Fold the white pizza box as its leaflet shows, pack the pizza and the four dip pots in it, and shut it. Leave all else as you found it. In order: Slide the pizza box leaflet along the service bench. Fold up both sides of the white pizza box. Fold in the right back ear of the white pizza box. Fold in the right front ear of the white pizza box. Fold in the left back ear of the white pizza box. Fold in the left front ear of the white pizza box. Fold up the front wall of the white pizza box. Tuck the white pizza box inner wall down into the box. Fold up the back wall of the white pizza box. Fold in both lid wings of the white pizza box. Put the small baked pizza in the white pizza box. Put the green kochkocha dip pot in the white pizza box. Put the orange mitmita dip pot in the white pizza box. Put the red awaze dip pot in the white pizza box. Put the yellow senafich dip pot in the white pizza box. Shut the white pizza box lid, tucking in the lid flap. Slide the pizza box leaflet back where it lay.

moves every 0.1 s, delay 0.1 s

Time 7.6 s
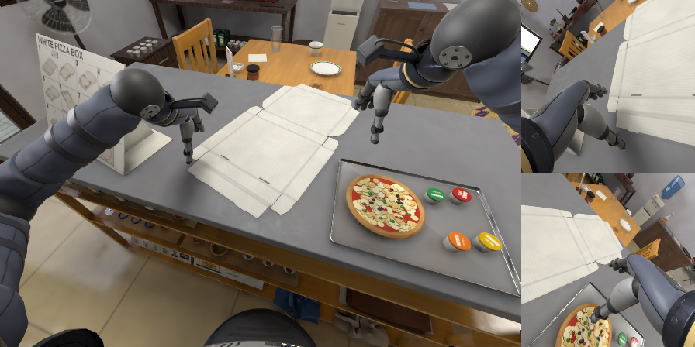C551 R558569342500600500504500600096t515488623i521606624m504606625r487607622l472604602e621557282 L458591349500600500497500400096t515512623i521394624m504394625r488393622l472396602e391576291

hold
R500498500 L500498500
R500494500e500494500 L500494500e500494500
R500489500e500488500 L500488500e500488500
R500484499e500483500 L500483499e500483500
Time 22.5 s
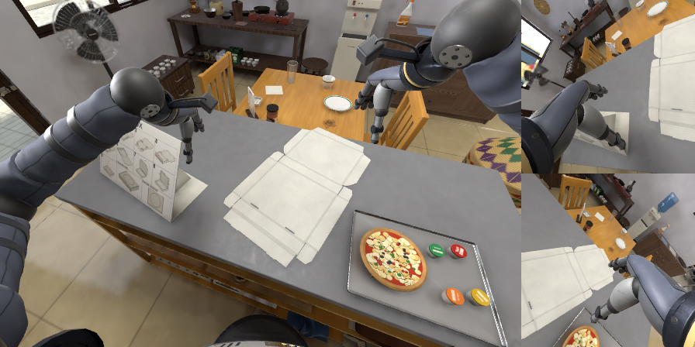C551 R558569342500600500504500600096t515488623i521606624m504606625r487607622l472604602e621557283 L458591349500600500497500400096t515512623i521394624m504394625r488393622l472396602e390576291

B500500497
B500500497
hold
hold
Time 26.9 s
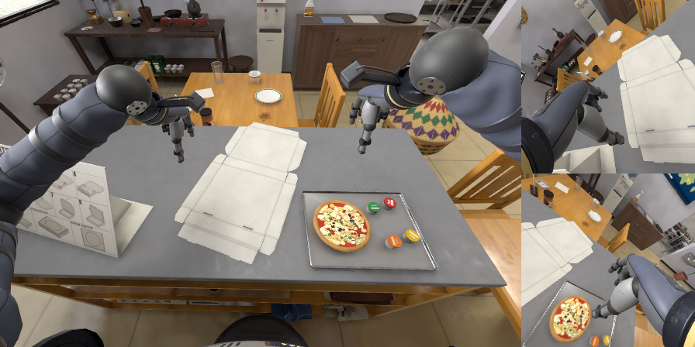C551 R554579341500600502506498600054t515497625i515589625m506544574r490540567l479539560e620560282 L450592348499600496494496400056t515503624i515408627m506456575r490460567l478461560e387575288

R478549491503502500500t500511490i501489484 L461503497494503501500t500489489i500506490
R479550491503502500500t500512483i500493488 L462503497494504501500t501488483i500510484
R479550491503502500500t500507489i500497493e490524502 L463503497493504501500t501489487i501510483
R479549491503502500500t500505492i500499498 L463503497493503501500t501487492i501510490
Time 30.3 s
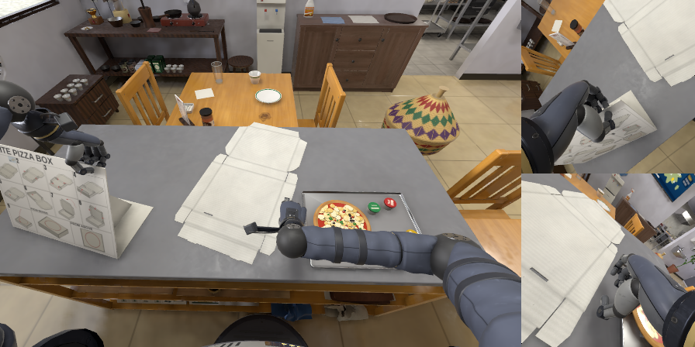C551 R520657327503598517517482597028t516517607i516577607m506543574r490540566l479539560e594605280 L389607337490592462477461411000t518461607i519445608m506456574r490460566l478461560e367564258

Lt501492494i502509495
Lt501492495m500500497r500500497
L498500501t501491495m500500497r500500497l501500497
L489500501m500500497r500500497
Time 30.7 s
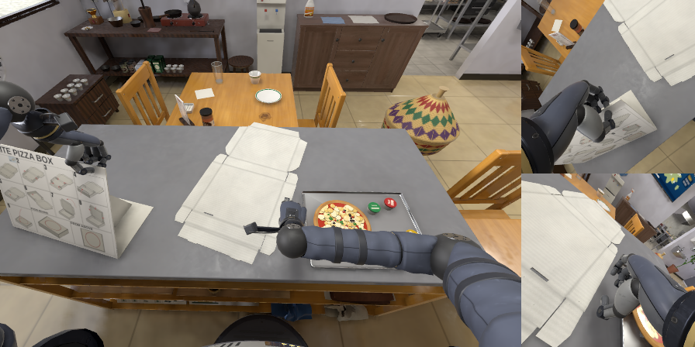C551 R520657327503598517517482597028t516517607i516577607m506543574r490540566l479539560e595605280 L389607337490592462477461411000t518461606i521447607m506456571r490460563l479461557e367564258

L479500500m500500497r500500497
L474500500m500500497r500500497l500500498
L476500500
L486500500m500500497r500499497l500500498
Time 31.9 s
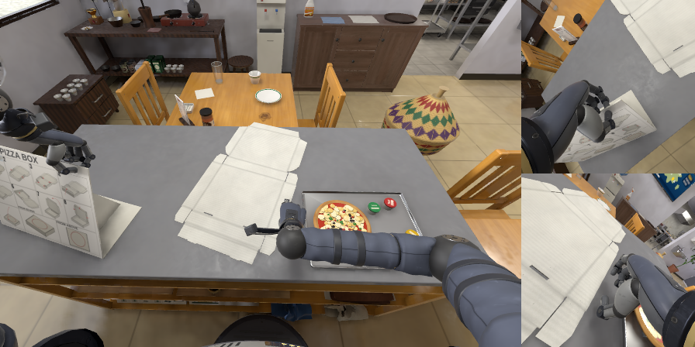C551 R520660327503598517517483597028t516517607i516577607m506543574r490540566l479539560e594605280 L378607337490592462477461411000t518462606i521446607m506456564r491459558l478461553e366563256

L505479510t500505500i501494500m500500501
L513468513t500511501i499487500m500500505r500500503l501500502
L529480498t498518502i497480500m500500506r500500504l501500505
L542497481t497514501i497484500m500500506
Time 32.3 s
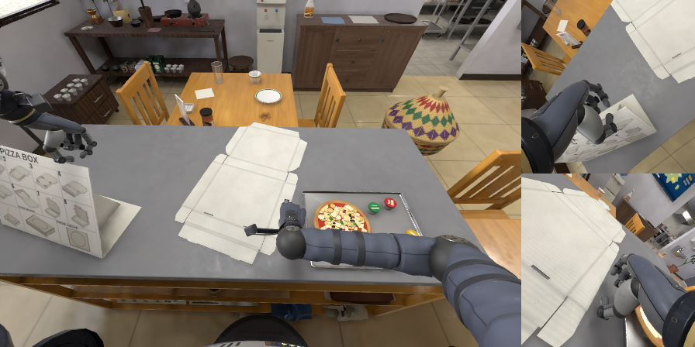C551 R520660327503598517517482597028t516517607i516577607m506543574r490540566l479539560e594606280 L382599340490592462477461411009t518470607i521436607m506456567r491460559l479461554e368564261

L546504472t498509501i497490500m500500505e493491483
L547504470t499504499i498497500r499500502l500500502e494492485
L547504471i498499500m500500502l500500502
L544509478501500499500m500500501r500500502
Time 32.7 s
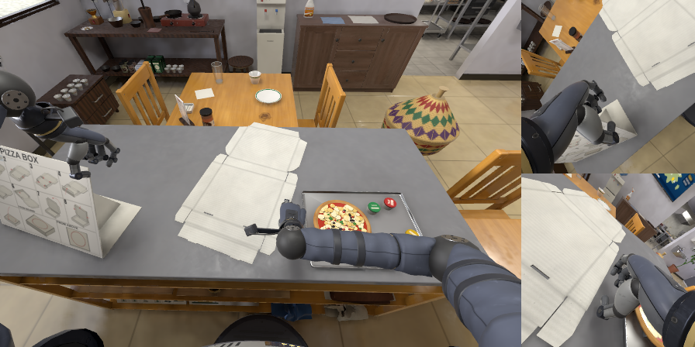C551 R520660328503598517516482597028t516517607i516577607m506543574r490540566l479539560e594606280 L403600329490592463477461411028t516483607i517423607m506456573r490459563l479461558e366561257

L533522497505502497500r500500502
L521536515508504495500r500500502
L514543524510505495500
L512545526512506495500r500500501
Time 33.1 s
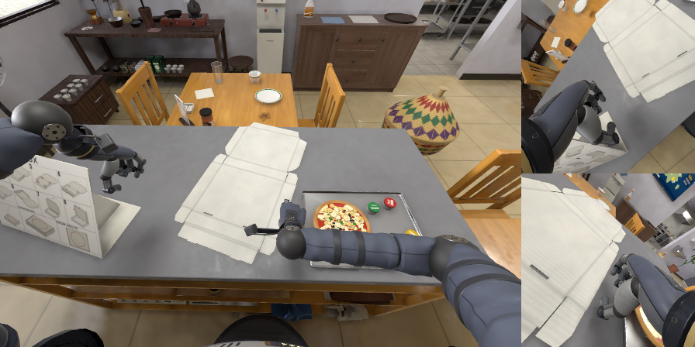C551 R520660327503598517517482597028t516517607i516577607m506543574r490540566l479539560e594606280 L416611329492595471472470409029t516483607i516423607m506456574r490460565l479461559e366564256

L512545527513506495500
L513545527513506495500
L513545527513506495500
L512545527513506495500
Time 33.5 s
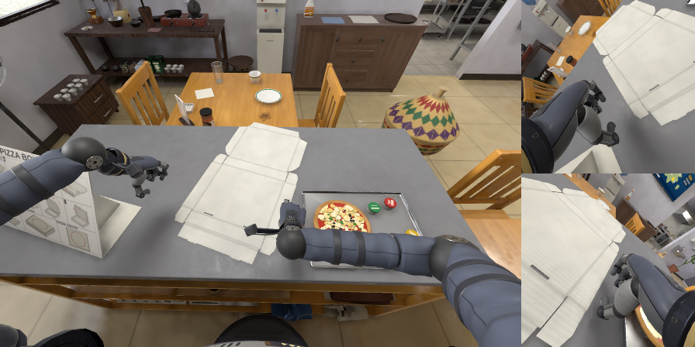C551 R520660327503598517517482597028t516517607i516577607m506543574r490540566l479539560e594606280 L422631342498599489462489408029t516483607i516423607m506456574r490460566l479461559e369573258

L511545527512505495500
L511546527512505496500
L512546527513506496500
L511542524512505496500
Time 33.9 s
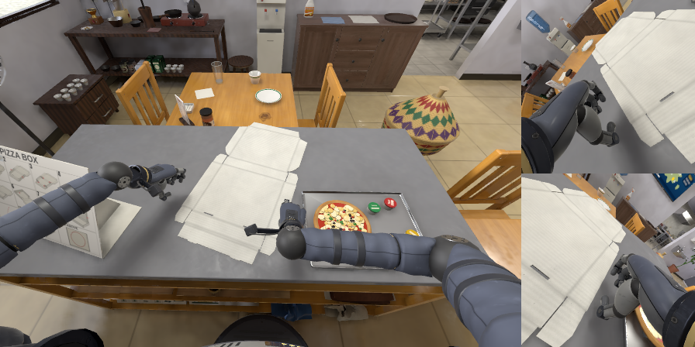C551 R520660327503598517517482597028t516517607i516577607m506543574r490540566l479539560e594606280 L428651354505600506454508412029t516483607i516423607m506456574r490460566l479461559e375586262

L505525514508502498500
L500508505
R500500499
hold
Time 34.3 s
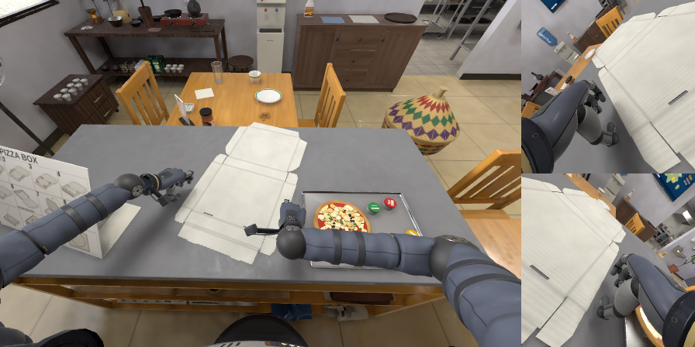C551 R520660327503598517517482597028t516517607i516577607m506543574r490540566l479539560e594606280 L430660360508598515451517414029t516483607i516423607m506456574r490460566l479461559e380593264

R500503500 L500503500500500500500
R501514500500501500500 L501514500
R502523499 L502524500500501500500
R502521499 L502522499e506505504
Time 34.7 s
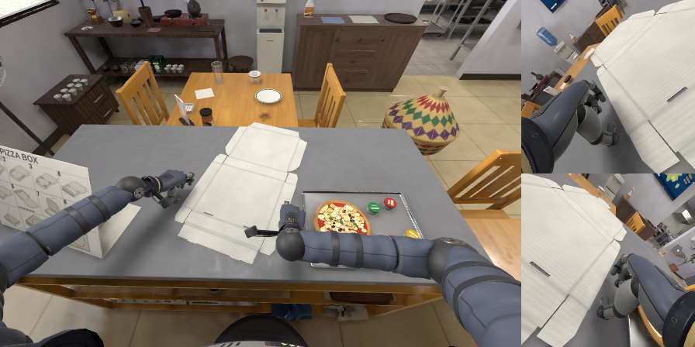C551 R521664327503598517517483597028t516517607i516577607m506543574r490540566l479539560e594607279 L430664360509598515451517414029t516483607i516423607m506456574r490460566l479461559e381594264

R501514499 L501514499
R500506500
L500503499
Lt501501500
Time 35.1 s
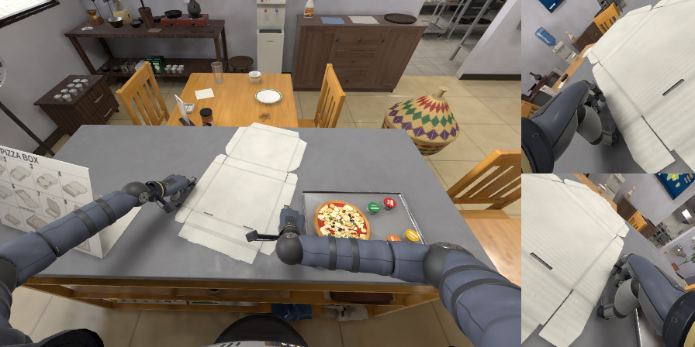C550 R521669328503598518517482597027t516518606i516577607m506543574r490540566l479539560e593609278 L431669360508598516451518415028t515483606i516423607m506456574r490460566l479461559e383596266

Rt500498500
R500502500
R497501501 L504502499
R494500502t501498501 L507501498
R495499502 L506499498
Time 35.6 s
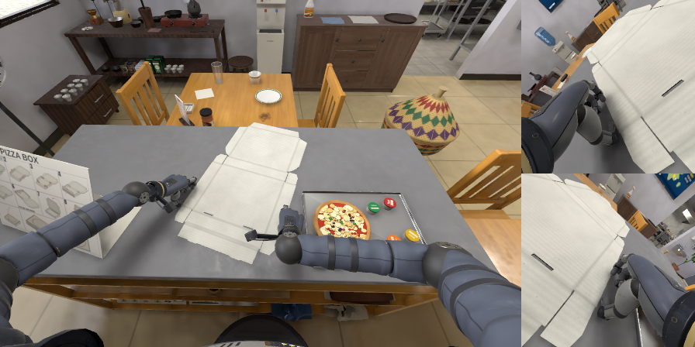C551 R520669328503598517517483597028t515517607i516577607m506543574r490540566l479539560e592609278 L431669360508598515451517415028t515483607i516423607m506456574r490460566l479461559e383596266

R498497499500499500500 L504498495500499499500t503501500
R501497491500498500500t504499500e505497500 L503498482500497499500
R503498483500496500500e509497497 L504499469500496499500t505501500
R503498479500495500500t505500500e511499493 L504499463500496500500
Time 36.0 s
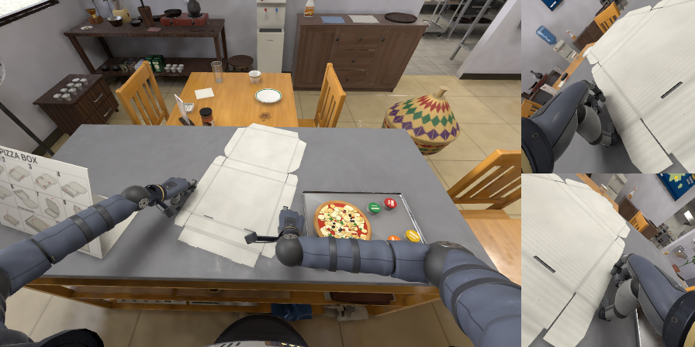C551 R521668325503599517515483597029t513516607i516577607m506543574r490540566l479539560e593608277 L432668354508598515453517414029t513483607i516423607m506456574r490460566l479461559e382596262

R503498478500495501500t506500499e511499492 L504499463500495500500t506501500
R503499479501496501500e511498492 L504499464500494499500
R503500480500496501500t507501499 L504499464500495499500t507501500
R503499480500496500500t508500499 L505500464500495500500
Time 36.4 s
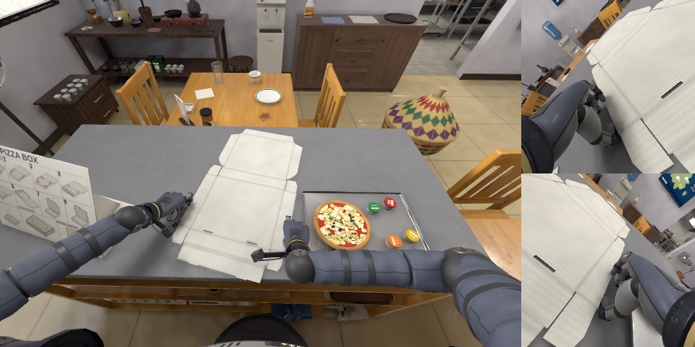C551 R523668316502598517508483598029t513516607i516577607m506543574r490540566l479539560e599607274 L433668339507598516459518411029t514484607i516423607m506456574r490460566l479461559e378598248

R502498479500495500500 L505500464499495500500t507500500
R502498479500495501500 L506499463499494499500
R502498480500496501500t508500499 L506499463500494499500t508500499
R501498480500496501500 L506500463500495499500
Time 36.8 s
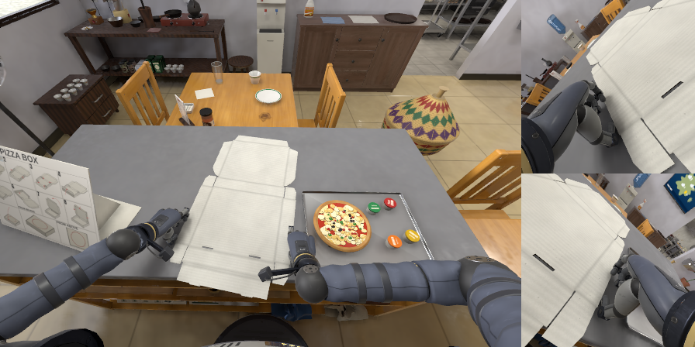C551 R526668307501599517500483599028t515517607i516577607m506543574r490540566l479539560e604606270 L433668323506598516466517408029t514484607i516423607m506456574r490460566l479461559e377598234

R501499480500495501500e507498495 L506500463500495499500t508500499
R500499480500495501500t508499499 L506499464500494500500
R500498480500496501500 L507499464500494500500
R500498479500496501500 L507499463500494499500
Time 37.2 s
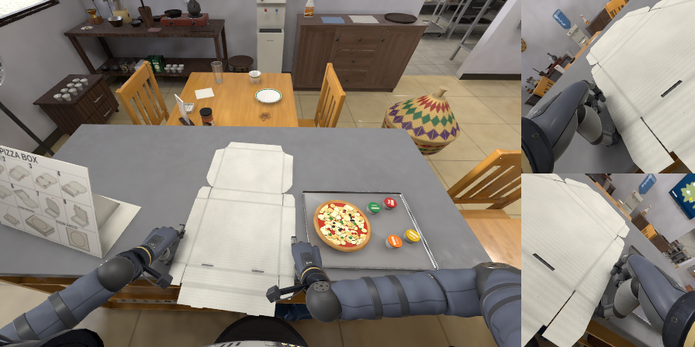C551 R528668298500598517493483598028t515517607i516577607m506543574r490540566l479539560e608605266 L434668308504598517472518406029t515483607i516423607m506456574r490460566l479461559e379598218

R500498480500495501500 L507499463500494499500t509500499
R500498480500495501500t508498499 L507499464500494499500
R499499481500496501500e504499495 L507499467500495500500
R497499489 L506500480
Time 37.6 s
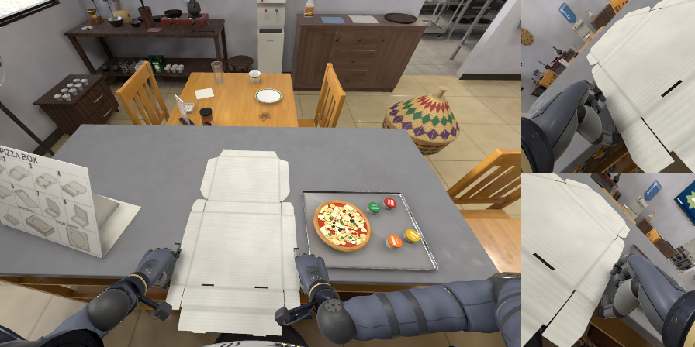C551 R530668289498598517485483597028t515517607i516577607m506543574r490540566l479539560e612604262 L435668292503598517479518404028t515483607i516423607m506456574r490460566l479461559e385597200

R497499497 L504500494500498499500t509501499
R500499500 L500500500
R502499500t508498499 L497499501
hold
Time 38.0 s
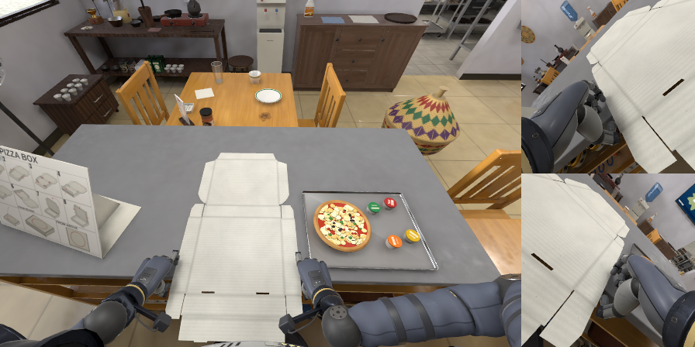C551 R531668287498598517484483597029t518517607i516577607m506543574r490540566l479539560e614603261 L435668289503598517480518404028t519483607i516423607m506456574r490460566l479461559e388596194

hold
Rt503499499 Lt504501499
L501499500t503502499
R498498500500499500500t502499499 L501499500500501500500
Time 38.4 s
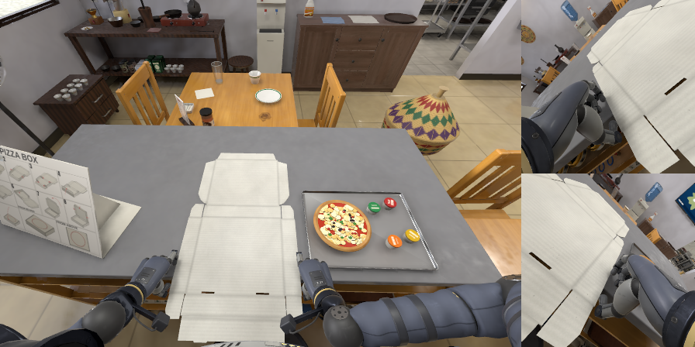C551 R531668288498598517484483597029t520516607i516577607m506543574r490540566l479539560e614602261 L435668289503598517481518404028t520483607i516423607m506456574r490460566l479461559e388595194

R498498499501492501500t501499499 L503498498501507499500t502502499
R498497497502486501500t500499499 L505498496502513499500t501501499
R497497496502483501500t500499499 L504498496502516499500t500501499
R498498497502483501500t500499499 L504498497502517499500t499501499
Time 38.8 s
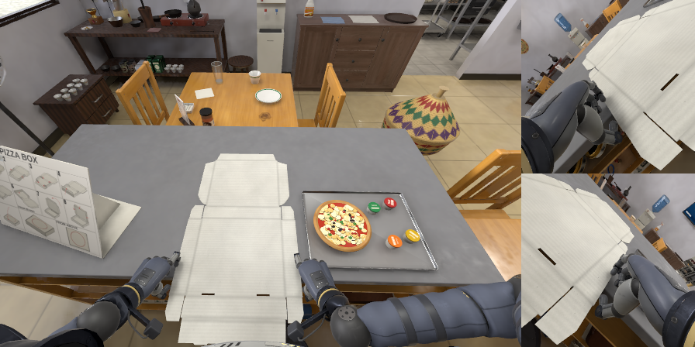C551 R530667287494598518470481593029t519516607i516577607m506543574r490540566l479539560e617599260 L436668288507598519467520408029t521484607i516423607m506456574r490460566l479461559e383592197

R498501498503484502500t499499499e510484502 L503501498503517498500t498501499
R498504498503483503500t497500500 L502504498503517497500t496500500
R499505498503483503500 L502505498503517497500t496500500
R499505498504484503500 L502504498503517497500
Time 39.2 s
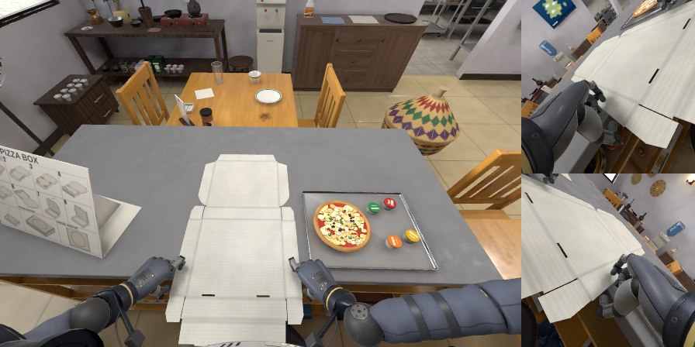C551 R529669286486597520447476582029t518516607i516577607m506543574r490540566l479539560e621593261 L438669287515597520445525420029t518483607i516423607m506456574r490460566l479461559e374584207

R498505498504483503500t499500500 L502504498503517497500
R498505499503483503500 L502505499504517497500
R499505499503484503500 L501505499504516497500
R497504498503485503500e502496501 L502504498503515497500
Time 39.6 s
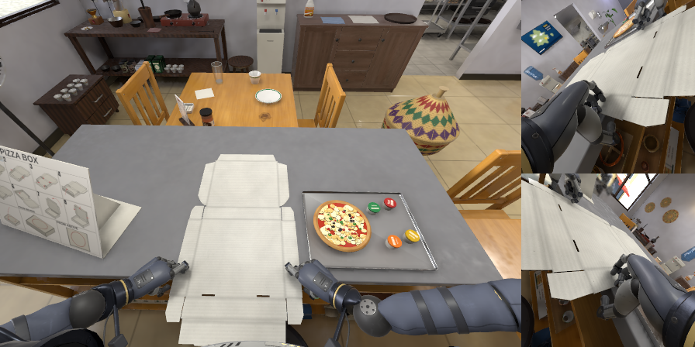C551 R528671285477595521430469564029t516516607i516577607m506543574r490540566l479539560e624589259 L439671286524595521428532439029t516483607i516423607m506456574r490460566l479461559e369580219

R493502498501491502500 L507502498501509499500
R488500500500497500500 L512500499
R486500501499500499500 L515500499499500501500
R487499501498500498500i500500501 L514500500498500502500
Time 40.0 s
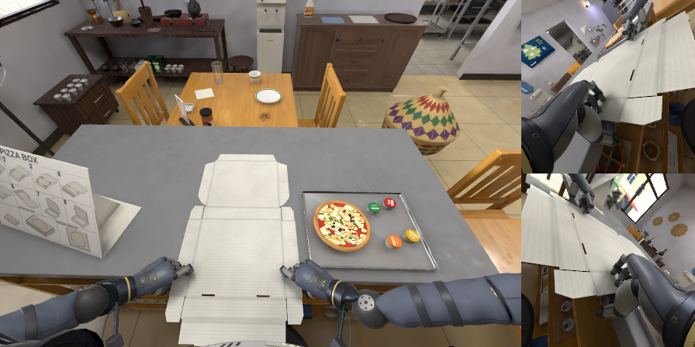C551 R524671284473594520424467555029t516516607i516577607m506543574r490540566l479539560e623589261 L443671286528594519422534447029t516483607i516423607m506456574r490460566l479461559e368580225

R491498500497500495500 L509499501496500505500
R497498501495500492500 L504498501495500507500
R499498501493500491500 L501498501494500508500i500499502
R499498501493500491500 L501497501494500509500
